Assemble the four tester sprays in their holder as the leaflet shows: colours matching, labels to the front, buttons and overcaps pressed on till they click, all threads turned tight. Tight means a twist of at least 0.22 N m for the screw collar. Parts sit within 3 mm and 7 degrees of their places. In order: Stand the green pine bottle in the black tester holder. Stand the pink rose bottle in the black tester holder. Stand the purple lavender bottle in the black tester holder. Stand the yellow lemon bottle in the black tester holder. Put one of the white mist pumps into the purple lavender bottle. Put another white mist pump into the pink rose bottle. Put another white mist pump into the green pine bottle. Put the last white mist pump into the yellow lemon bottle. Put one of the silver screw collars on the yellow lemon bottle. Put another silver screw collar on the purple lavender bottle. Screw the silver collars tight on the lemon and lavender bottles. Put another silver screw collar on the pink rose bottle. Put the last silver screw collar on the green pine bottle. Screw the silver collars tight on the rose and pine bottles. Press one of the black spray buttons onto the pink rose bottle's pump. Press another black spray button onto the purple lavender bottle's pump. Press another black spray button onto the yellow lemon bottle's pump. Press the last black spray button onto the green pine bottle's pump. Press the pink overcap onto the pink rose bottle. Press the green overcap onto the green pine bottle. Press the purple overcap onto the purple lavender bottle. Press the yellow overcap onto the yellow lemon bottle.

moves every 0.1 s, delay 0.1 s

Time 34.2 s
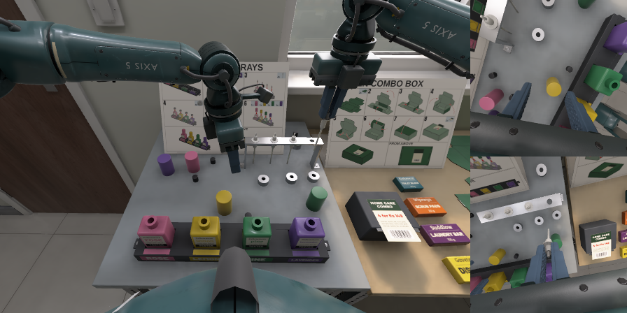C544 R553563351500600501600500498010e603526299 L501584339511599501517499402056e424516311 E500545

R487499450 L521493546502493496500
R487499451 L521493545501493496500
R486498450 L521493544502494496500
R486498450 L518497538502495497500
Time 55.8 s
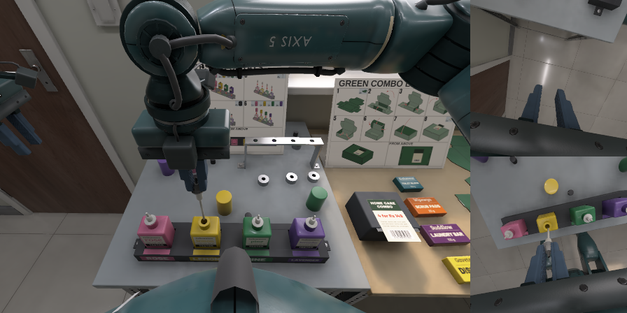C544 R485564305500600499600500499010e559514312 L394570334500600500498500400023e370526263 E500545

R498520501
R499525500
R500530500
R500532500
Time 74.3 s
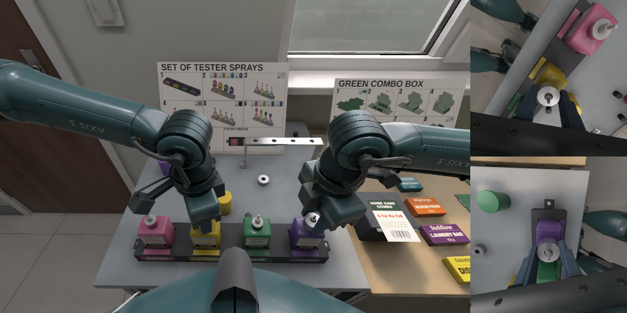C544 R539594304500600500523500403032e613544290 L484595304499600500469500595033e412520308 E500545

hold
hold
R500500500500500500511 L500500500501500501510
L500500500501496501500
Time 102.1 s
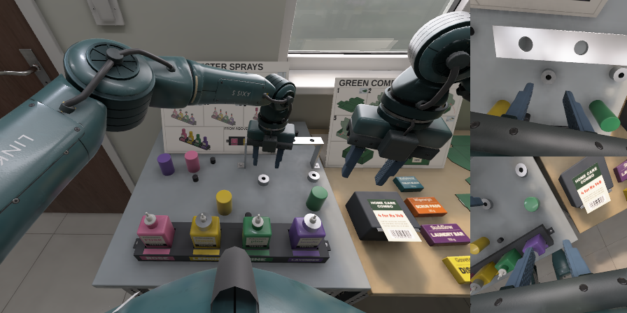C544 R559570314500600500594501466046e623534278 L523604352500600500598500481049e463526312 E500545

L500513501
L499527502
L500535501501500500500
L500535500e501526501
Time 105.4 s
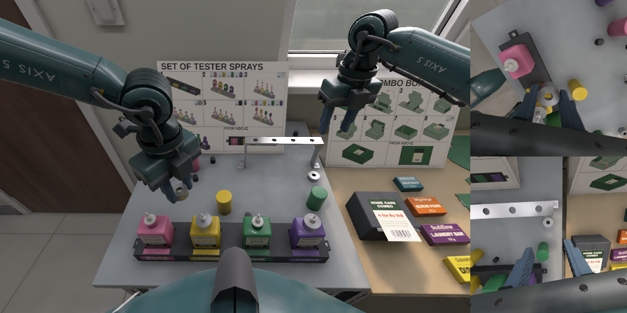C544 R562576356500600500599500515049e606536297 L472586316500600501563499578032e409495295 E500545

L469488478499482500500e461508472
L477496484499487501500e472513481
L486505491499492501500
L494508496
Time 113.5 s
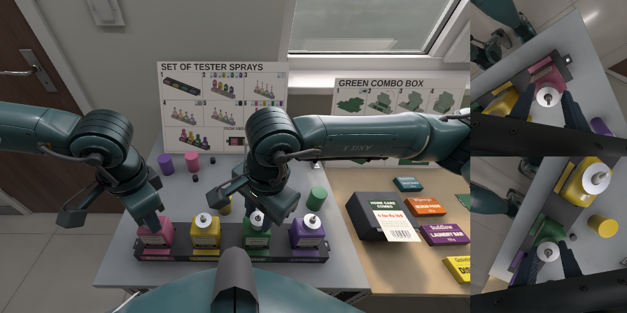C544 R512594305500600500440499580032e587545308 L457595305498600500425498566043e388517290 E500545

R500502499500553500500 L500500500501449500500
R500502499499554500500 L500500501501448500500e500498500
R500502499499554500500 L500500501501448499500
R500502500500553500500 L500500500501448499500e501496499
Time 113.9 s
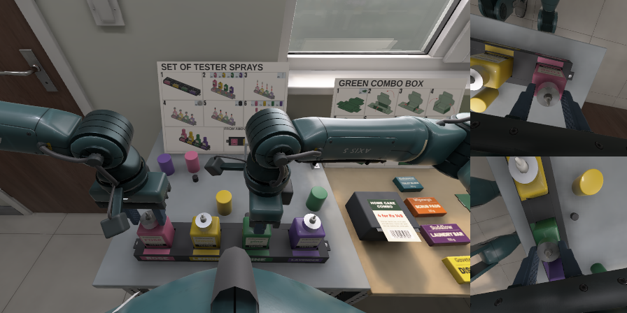C544 R512594305500600500516500599032e587547308 L457595305498600500400498493043e388516290 E500545

R499502500500554499500 L500500499500448500500
R499502499500554499500 L500500500500449500500
R499502499500554500500 L500501501501448500500
R499502500500552500500e500502500 L500500500501449500500e501497500
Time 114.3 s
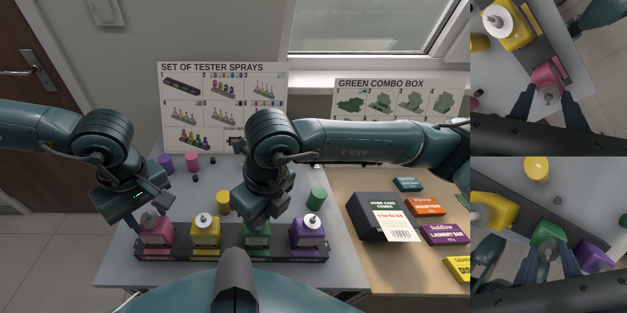C544 R512594305500600500583500556032e586549308 L457595305498600500435498424043e389515290 E500545

R499502500500553500500 L500500500501448500500
R499502500500554500500 L500500500501448500500
R499502500500554500500 L500500500501448499500e501498499
R499502500500553500500 L500500500501449499500
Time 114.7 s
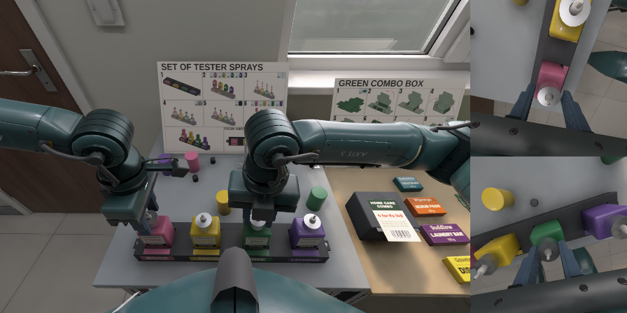C544 R512594305500600500598500479032e586551308 L457595305498600500509500400043e389515290 E500545

R499502500500554500500 L500500500501448500500
R499502501500550500500 L500500500501448500500e502496500
R500502501500531500500 L500500500501448500500
R500502500500512500500 L500500500501448500500
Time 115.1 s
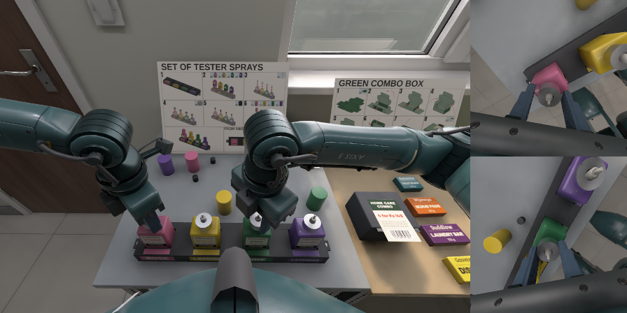C544 R511594305500600500555500416032e585553307 L457595305498600500577501436043e389513290 E500545

L500501500501449500500
L500500501501449500500e501496500
L501500501501448500500
L501500500501449500500
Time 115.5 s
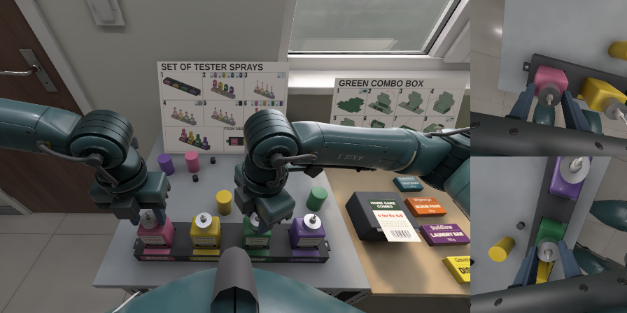C544 R511594305500600501546500411032e585554307 L457595305498600500599502510043e389512290 E500545

L500500500501448500500e501497500
L499500500501448500500
L500500500500449500500e501496500
L500500500500452499500
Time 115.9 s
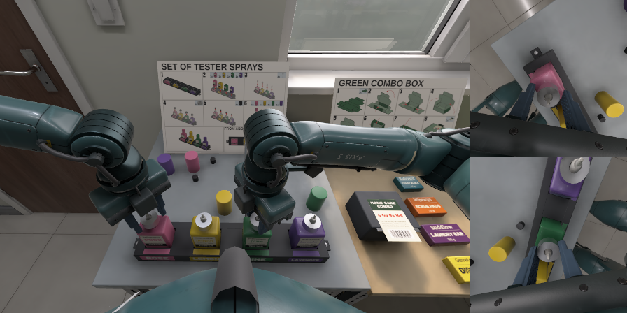C544 R511594305500600501546501411032e585554307 L457595305498600500563501578043e390511290 E500545

L500500500501470500500
L500501500500489500500
hold
hold
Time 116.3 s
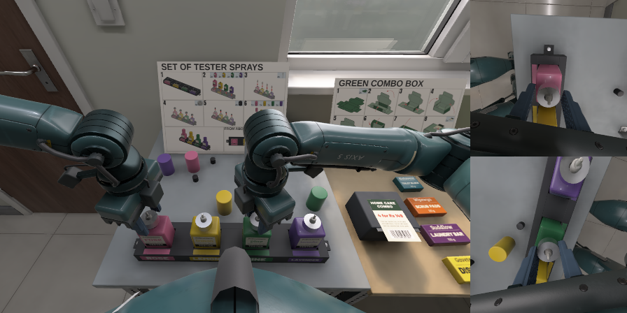C544 R511594305500600501546501411032e585554307 L457595305498600500521500598043e390511290 E500545

R500500500
hold
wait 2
R500501500500500500511 L500500500500500500460
R500502500500496500500 L500500500500500500460
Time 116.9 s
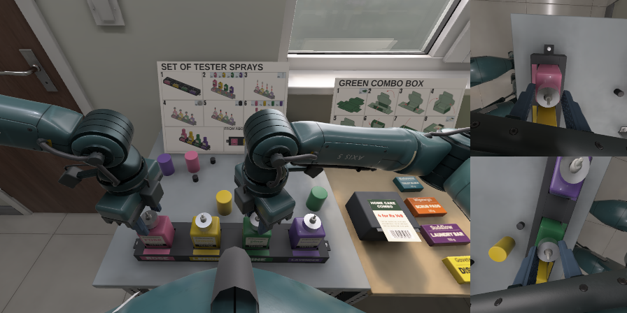C544 R511594305500600501546500411032e585554307 L457596305498600500521501598043e390511290 E500545

R500501500499478500500 L500500500500500500460
R500500500499459500500 L500500500500500500467
R500500500500450500500 L500499500500501500500
R500500500500448500500 L501498499500505500500
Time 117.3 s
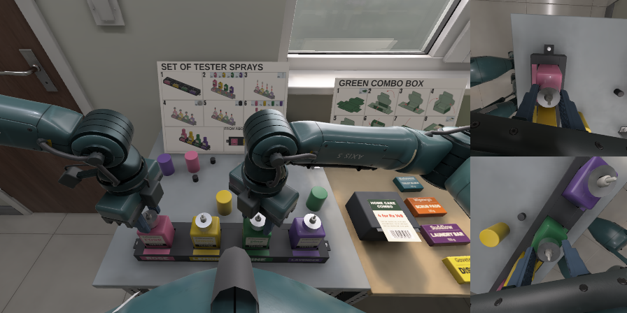C544 R511594305500600500578500438043e585553307 L457596305498600500521501598033e390511290 E500545

R500500500500448500500 L501498499500523500500
R500500501500448500500 L500499500500542500500
R500500500500448501500 L500500500499550500500e499502500
R500500500500448501500 L500501500499552501500
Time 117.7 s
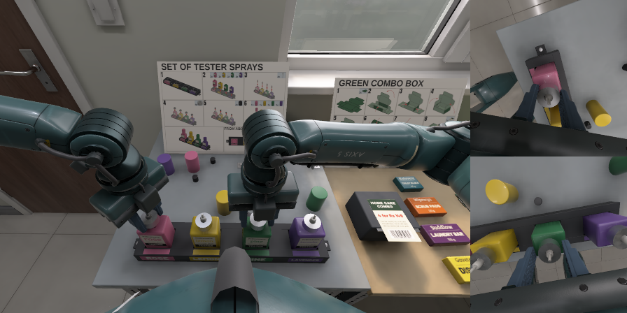C544 R511594305500600500599500513043e585551308 L457595305498600500561501579033e390512290 E500545

R501500500500449500500 L500501500499552501500
R500500500500449500500 L499500500499551500500e499501499
R500500500500448500500 L499500500499552500500
R500500500500448500500 L499500499499552501500
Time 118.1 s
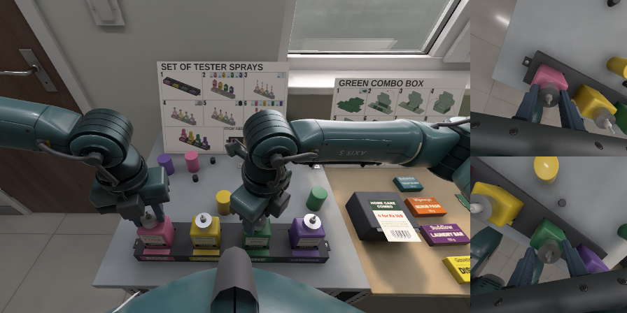C544 R511594305500600500560500580043e586549308 L457595305499600500599501512033e389513290 E500545

R500500500500449500500 L499500500499551502500
R500499500500449500500 L499500500499551501500e502500501
R500499500500448500500 L499500500499552501500
R500500500499448500500 L499500500500552501500
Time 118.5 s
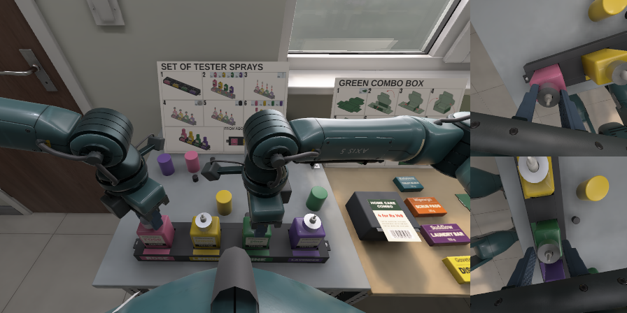C544 R512594305500600501496499600043e586547308 L457595305499600500584501446033e389514290 E500545

R500500500499448500500 L499501500500552501500e500500501
R500500500500449500500 L500501500499551501500
R500500500500449500500 L500500501499552501500
R500500500500448500500 L500500501499552500500e500502500
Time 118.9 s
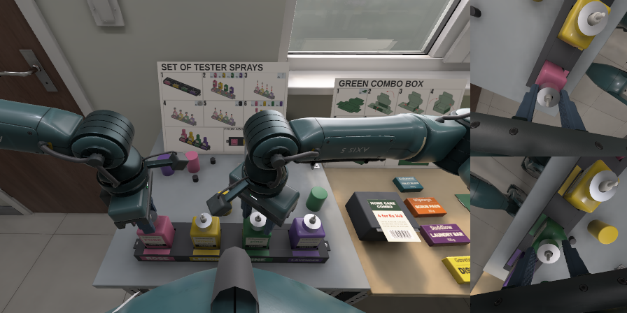C544 R512594305500600501420500559043e586546308 L457596305498600500511500401033e389515290 E500545

R500500500500448500500 L500500500499552500500
R500500500500448500500 L500500500500552500500
R500500500499449500500 L500500500500551500500e501500500
R500500500499448499500 L499500500499552500500
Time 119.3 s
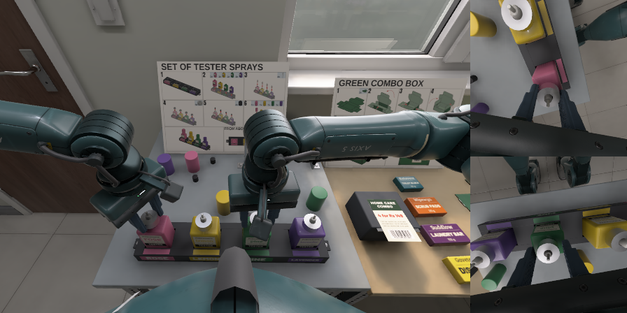C544 R512594305500600501401500484043e587544309 L457595305498600500436499423033e388516290 E500545

R501500501500449500500 L499500500499552501500
R500500500500449500500 L499500500499552501500e501500501
R500500500500449500500 L500500500499551501500
R500500500500452500500 L499500500499551501500
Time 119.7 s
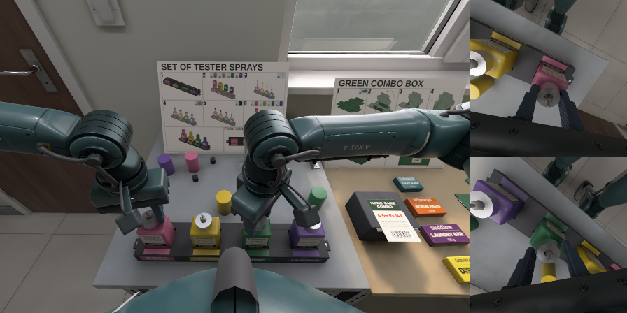C544 R512594305500600500434501425043e587543309 L457596305499600500402499482033e388516290 E500545

R500500500500471500500 L499500500499551501500e502500501
R500500500500490500500 L499500499499552502500
L499500500500552502500
L499501500500548501500e501500501
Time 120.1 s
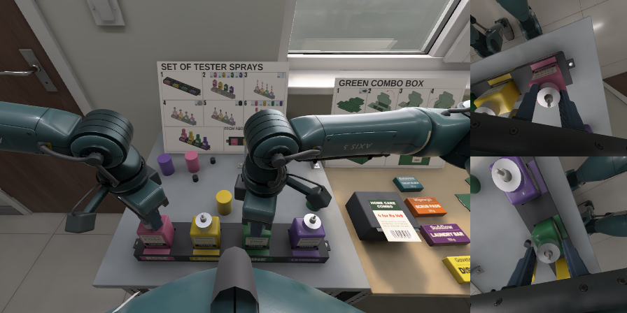C544 R512594305500600501475501403043e587542309 L457596305499600500418499557033e388517290 E500545

L500501500500530501500
R500500500 L500500500500511501500
hold
hold
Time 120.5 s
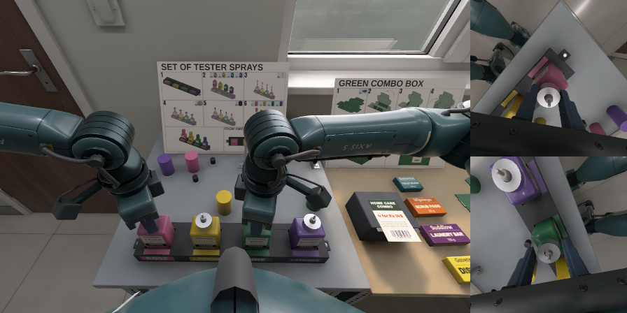C544 R512594305500600501475501403043e587542309 L457596305498600500452499588033e388517290 E500545

R500500500500500500460 L500500501500499500510
R500500500500500500460 L500500501500496500500
R500500500500500500460 L500500500500478500500
L500500499501459500500
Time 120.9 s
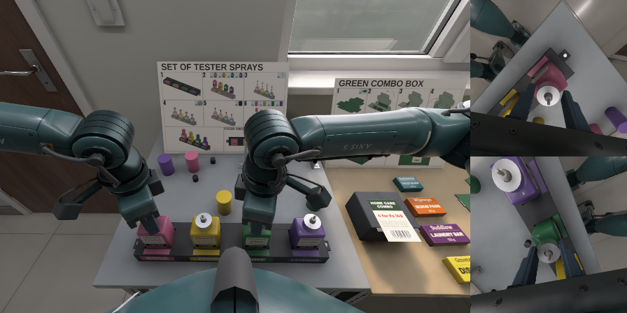C544 R512594305500600501475501403033e587542309 L457596305498600500446499584043e388517290 E500545

L500500500501450500500e501497500
R499499500500504500500 L500500500501449500500
R499499500500523500500 L500500500501448500500
R499499500500542500500 L500500500501448500500e500498500
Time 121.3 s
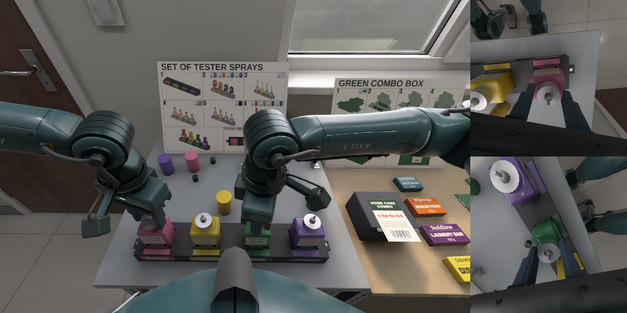C544 R512594305501600501468501405033e586542309 L457596305498600500403498525043e388517290 E500545

R500500500500550500500 L500500500501448499500
R500500500501552501500 L500499500501448499500
R500500500501552501500e501500500 L500500500501448500500e502497501
R500500500500551500500 L500500500501449500500
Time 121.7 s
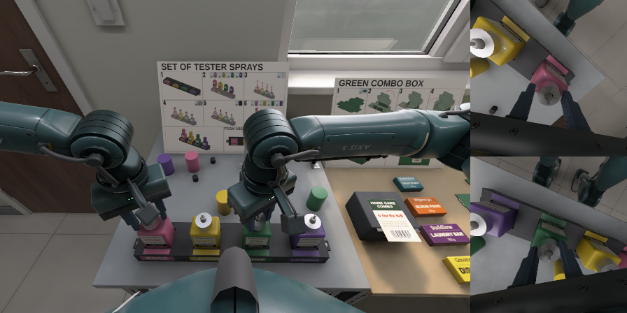C544 R512594305501600501411501454033e586543309 L457596305498600500415499448043e388517290 E500545

R500500500500551500500 L500500500501449500500
R500500500500551500500 L500500500501448499500e502499500
R500500500501551500500 L500500500501449499500
R500500500501553500500 L500500499501448500500e501497500
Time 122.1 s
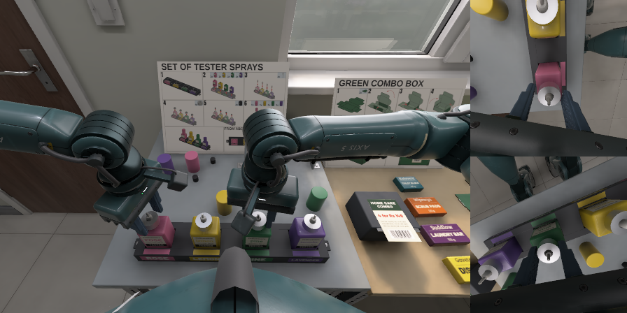C544 R512594305501600500405501530033e586544309 L457596305498600500477500403043e389515290 E500545

R500500500501552500500 L500500500501448500500
R500500500500551501500 L500500500501448500500e501497500
R500500500501551501500 L500500500501449499500
R500500500501552500500 L500500500501449499500
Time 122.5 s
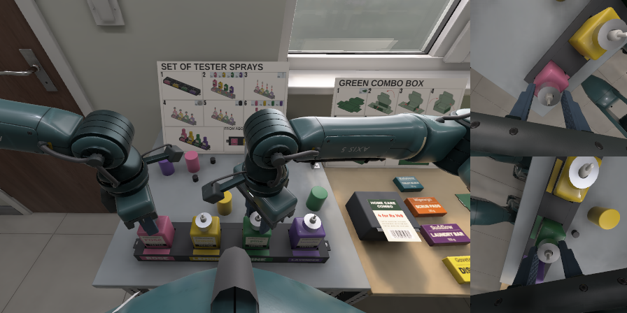C544 R512594305500600500455500589033e586546308 L457596305498600500554501416043e389514290 E500545

R499500500500551500500 L500500500500449500500e502497501
R500501501500551500500 L500500500500449500500
R500500500501552500500 L500500500501448500500
R500500500501552500500 L500500500501448500500e502497500
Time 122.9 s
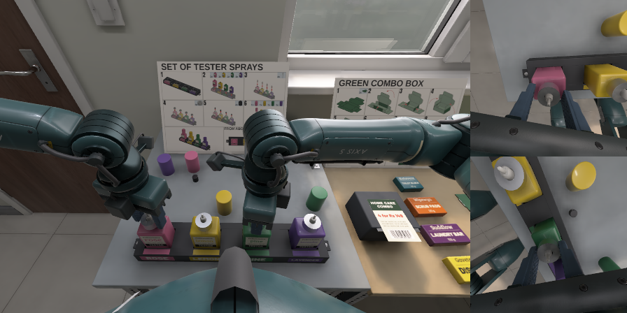C544 R512594305500600500531500595033e586548308 L457596305498600500598502478043e389514290 E500545

R500500500501552500500 L500500500501448500500
R500500500500551500500e500501500 L500500500501449500500
R500500500500552500500 L500500500501448500500
R500500500501552500500 L500500500501448500500e502496501
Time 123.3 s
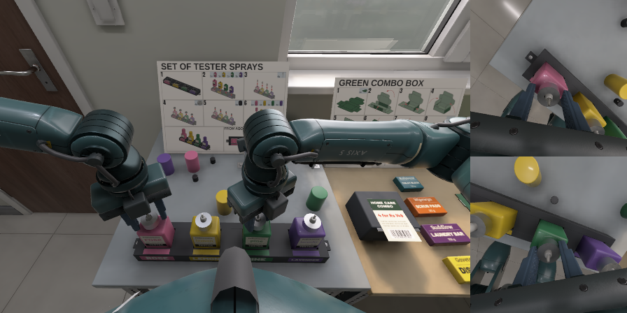C544 R512594305500600500590499544033e586549308 L457596305498600500584502555043e389513290 E500545

R500500500501551500500 L501500500501448500500
R500500500500552500500 L500500500501452500500
R500500500500552500500 L500500500500470500500
R500501500500551500500e501493501 L500500500
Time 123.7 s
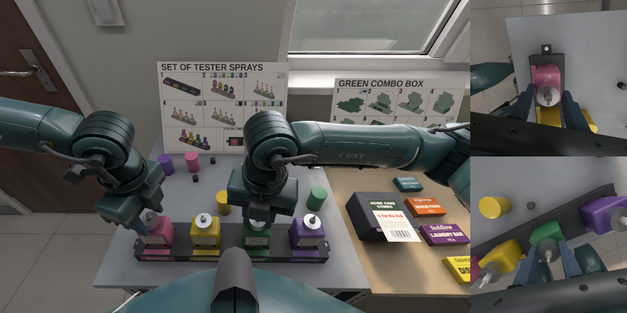C544 R512595305500600501594500467033e586551308 L457596305498600500526500597043e390512290 E500545

R500500500500551500500 L500500500500499500500
R500500500500548500500
R500500500500530500500
hold
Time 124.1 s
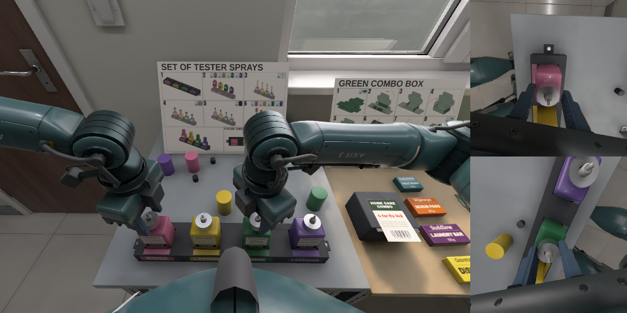C544 R512595305500600501554500416033e586550308 L457596305498600500522501597043e390512290 E500545

R500500500500502500500
hold
hold
R500500500500499500510 L500500500500500500460
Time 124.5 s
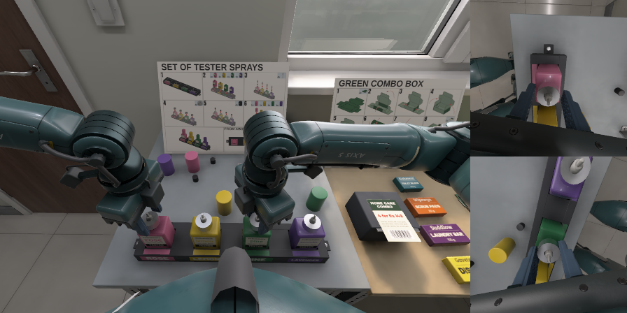C544 R512595305500600501545500411033e586551308 L457596305498600500522501597043e390512290 E500545

R500500500500495500500 L500500500500500500460
R500500500500478500500e500494501 L500500500500500500461
R500500500500459500500
R500500500500450500500
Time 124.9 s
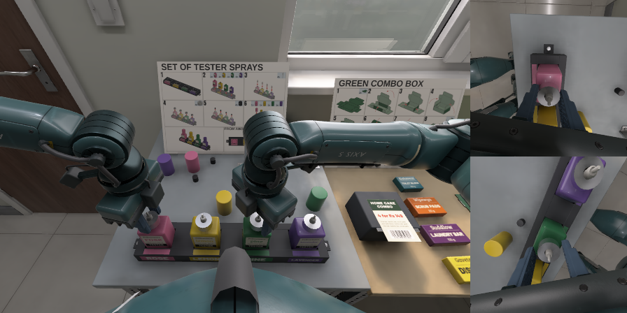C544 R512595305500600501565500424043e586550308 L457596305498600500522501597032e390512290 E500545

R500500500500448500500 L500500499500505500500e502497500
R500500500500448500500 L500500499500523500500e502498500
R500500500499449500500 L500500500499542500500
R500500500499449500500 L500500500499550500500
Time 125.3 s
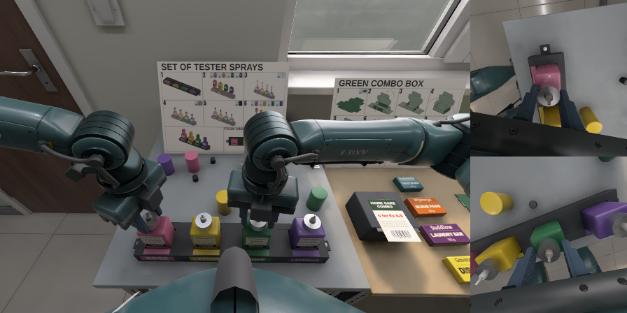C544 R512595305500600501600500493043e586548308 L457596305498600500545501589032e390512290 E500545

R500500500500448500500 L500500500499552500500e499502500
R500500500500448500500 L500500499499552500500
R500500500500448500500 L500500499499551501500
R500499500500449500500 L500500500499551501500e501500501
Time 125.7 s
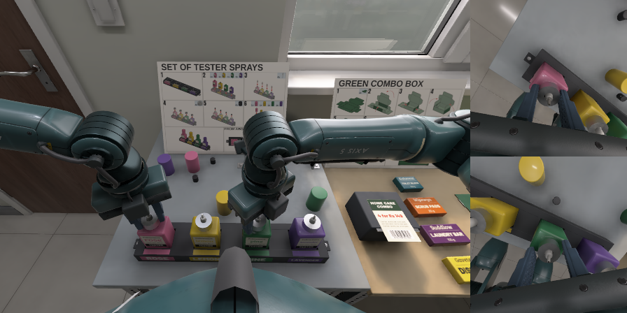C544 R512595305500600500575499566043e586546308 L457596305498600501595501531032e389513290 E500545

R500499500500448500500 L500500500499552501500
R500500500500448500500 L499501500499552501500
R500500500500448500500 L499501500499552501500e499501500
R500500500499449500500 L499501500499551501500
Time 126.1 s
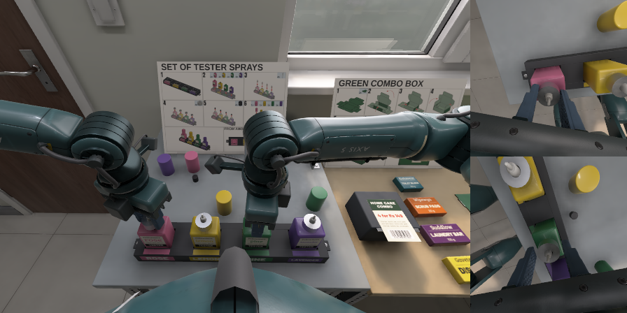C544 R512595305500600501505499600043e586544309 L457596305499600500588501453032e389514290 E500545

R500500500499448499500 L499501500499552501500
R500500500500449500500 L499501500499552501500e501500501
R500500500500448500500 L499501500499552501500
R500500500500448500500 L500500501500552501500
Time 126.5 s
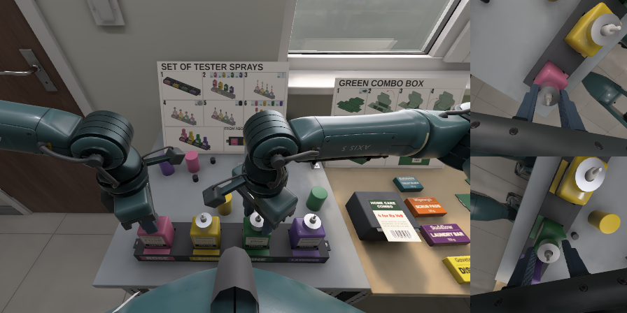C544 R512594305500600501432500574043e587543309 L457596305499600500529500404032e389515290 E500545

R499500500499449500500 L499500501500551501500e501500501
R500500500499448500500 L499500500499552501500
R500500500500448500500 L500500500499552501500
R500500500500449500500 L500500500499551500500e500501500
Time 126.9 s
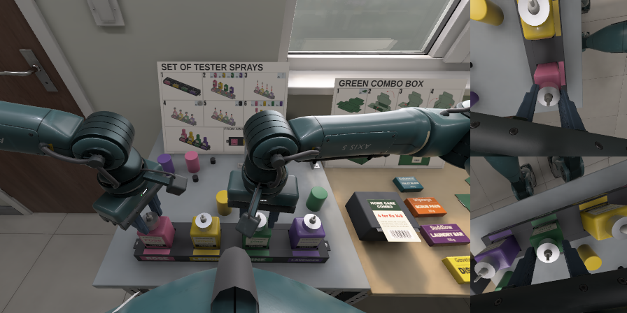C544 R512595305500600500400500503043e587542309 L457596305498600500452499412032e389516290 E500545

R500500500500449500500 L500500500499551500500
R500500500500448500500 L500500500499552500500
R500500500500447500500 L500501500499553501500e500499501
R500500500500448499500 L499501500499552501500
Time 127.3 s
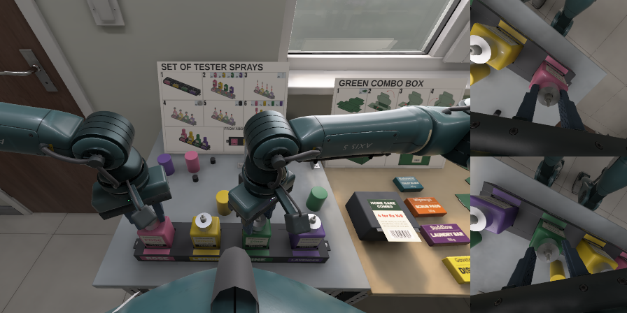C544 R512595305500600501428501431043e587541309 L457596305498600500404499472032e388517290 E500545

R500500500500452499500 L499500500499551501500
R500500500499471500500 L499500500499551501500e501500501
L499501500499552501500
R500500500500499500500 L499500499499552501500
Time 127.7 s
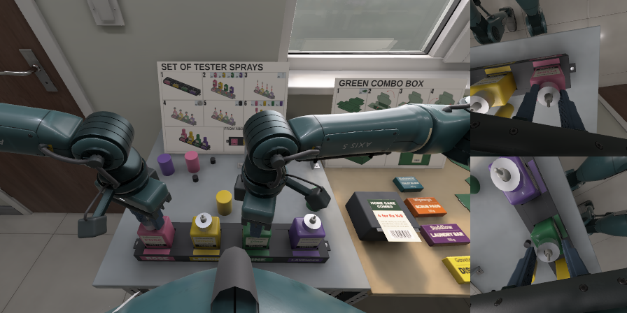C544 R512595305500600500475500403043e587541309 L457596305499600500413499549032e388517290 E500545

L499500499499548501500e502499501
L500501500500531501500
hold
hold
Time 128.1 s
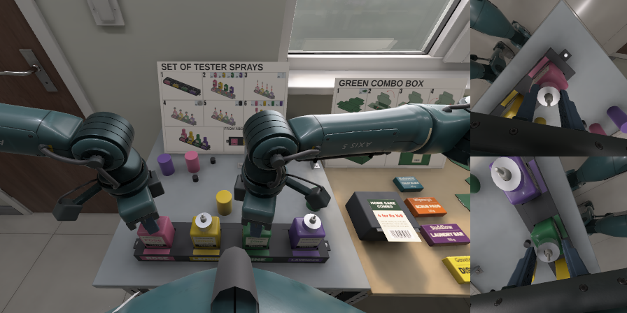C544 R512594305500600501475501403043e586541309 L457596305499600500453499588032e388517290 E500545

hold
R500500500500500500460 L499500500500500501511
R500500500500504500460
R500500500500523500460e501498500
R500500500500542500467
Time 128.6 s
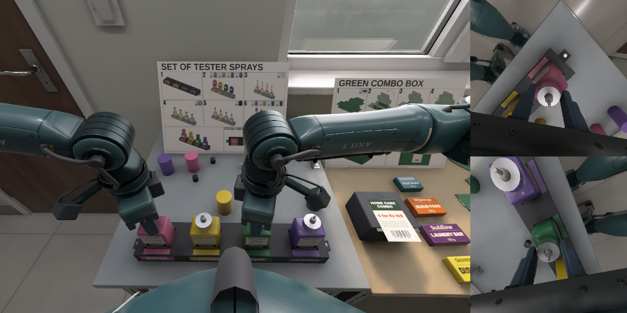C544 R512594305500600501474501403038e586541309 L457596305498600500453499588040e388517290 E500545

R500501500500550500500
R500501500501551500500
R500500500501552500500
R500501500500552500500
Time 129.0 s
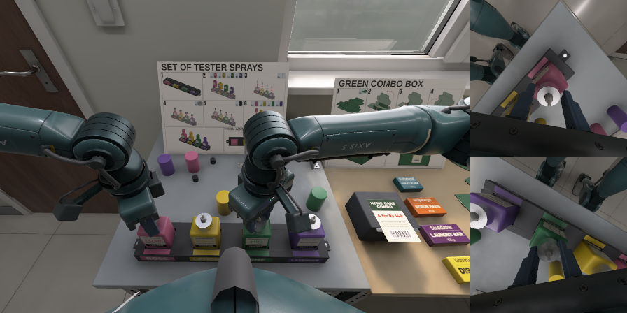C544 R512595305500600501417501444032e586541309 L457597305498600500453499588043e388517291 E500545

R500501500500552500500
R500501500500552500500e501500500 L500500500500496500500
R500501500501552500500 L500500500501477500500
R500501500501551500500 L500500501501459499500
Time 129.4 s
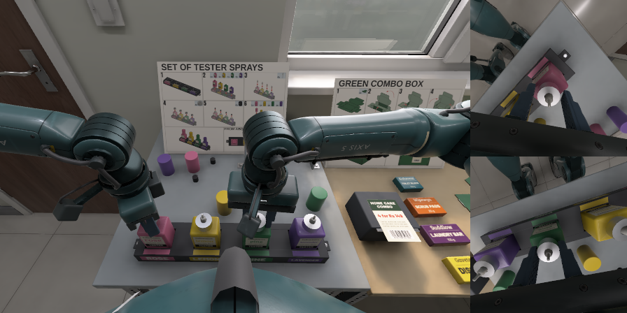C544 R512595305500600501402500521032e586542309 L457596305498600500450499587043e388517291 E500545

R500501500500552500500 L500500500501450499500e500499499
R500501500500551500500 L500500500501448500500
R500501500501552500500 L500500500501448500500
R500501500501552500500 L500500500501448499500e502499500
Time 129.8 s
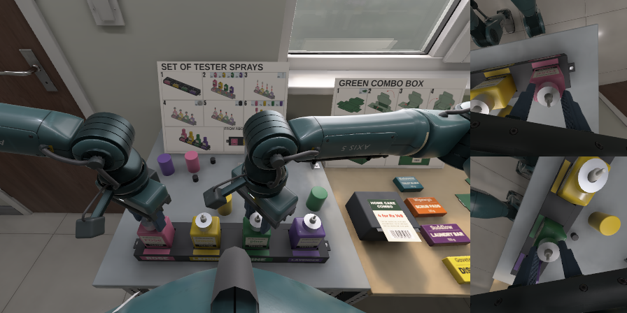C544 R512595305501600500438500578032e587543309 L457596305498600500410498543043e389517290 E500545

R500501500500552500500 L500500500501448499500
R500501500500552500500 L500500500500448500500
R500501500501552500500 L500500500500448500500e500497500
R500501500501551500500 L500500500501448500500
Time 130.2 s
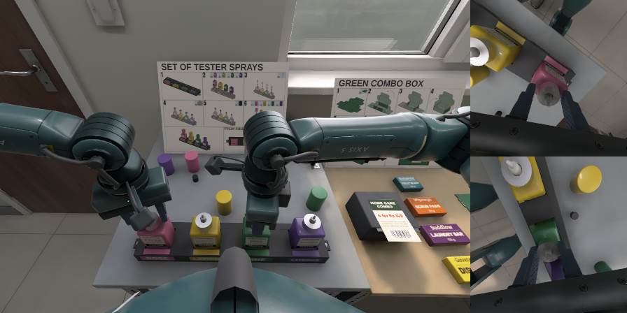C544 R512595305500600500523499597032e586545308 L457596305498600500410498456043e388517291 E500545

R500501500500551500500 L500500500501448500500
R499501500500552500500 L500500500501448500500e501498500
R499501500500552500500 L500500500501448500500
R500501500501552500500e500501500 L500500500501447500500
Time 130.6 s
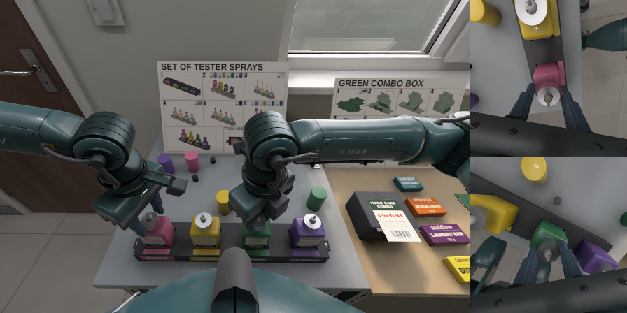C544 R512595305501600501585499553032e586547308 L457596305498600500468499405043e389515290 E500545

R500501500501551500500 L500500500501448499500
R500501501500552500500 L500500500501452500500e501497500
R500501501500552500500 L500500500501470500500
R500501500500552500500
